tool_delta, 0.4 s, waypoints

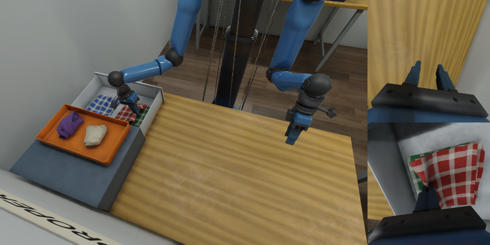R -298 807 597, 18 98 -12, -92 21 32, 5. L 397 654 335, -10 92 -38, -37 -38 -85, 40. Base. Camera 885, -3 84 54, 100 4 0

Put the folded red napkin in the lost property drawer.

R500491509500500500499 L500500500
